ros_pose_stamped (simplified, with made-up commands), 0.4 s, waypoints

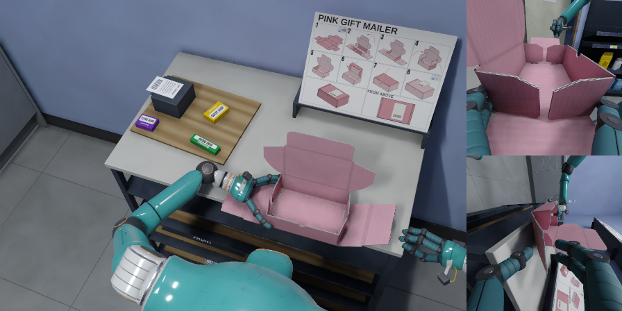R 409 -295 945, 19 94 -27, 3 27 96, 33, tips 0 -26 145, 12 24 147, -12 25 147. L 449 84 877, 2 -96 -27, -100 -2 0, 126, tips 0 84 140, 12 -85 140, -12 -83 141. Base. Camera -259 -159 2129, 53 28 -80, 37 -93 -8
right_pose: {position: {x: 0.4086, y: -0.2953, z: 0.9445}, orientation: {x: 0.070, y: 0.794, z: 0.601, w: 0.067}}
right_gripper: {position: 0.0335}
right_thumb: {thumb_x: 0.0000, thumb_y: -0.0260, thumb_z: 0.1454}
right_index: {index_x: 0.0115, index_y: 0.0245, index_z: 0.1467}
right_middle: {middle_x: -0.0115, middle_y: 0.0246, middle_z: 0.1467}
left_pose: {position: {x: 0.4494, y: 0.0839, z: 0.8766}, orientation: {x: 0.568, y: -0.559, z: 0.432, w: 0.423}}
left_gripper: {position: 0.1261}
left_thumb: {thumb_x: 0.0000, thumb_y: 0.0845, thumb_z: 0.1401}
left_index: {index_x: 0.0115, index_y: -0.0850, index_z: 0.1398}
left_middle: {middle_x: -0.0115, middle_y: -0.0833, middle_z: 0.1412}
base: {forward: 0.0000, left: 0.0000, turn_left: 0.000}

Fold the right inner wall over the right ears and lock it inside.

right_pose: {position: {x: 0.3879, y: -0.2887, z: 0.8669}, orientation: {x: 0.065, y: 0.735, z: 0.672, w: 0.060}}
right_thumb: {thumb_x: 0.0000, thumb_y: -0.0264, thumb_z: 0.1458}
right_index: {index_x: 0.0115, index_y: 0.0252, index_z: 0.1471}
right_middle: {middle_x: -0.0115, middle_y: 0.0249, middle_z: 0.1468}
left_pose: {position: {x: 0.4488, y: 0.0839, z: 0.8762}, orientation: {x: 0.568, y: -0.559, z: 0.432, w: 0.423}}
left_thumb: {thumb_x: 0.0000, thumb_y: 0.0843, thumb_z: 0.1392}
left_index: {index_x: 0.0115, index_y: -0.0836, index_z: 0.1400}
left_middle: {middle_x: -0.0115, middle_y: -0.0839, middle_z: 0.1403}
base: {forward: 0.0000, left: -0.0004, turn_left: 0.000}
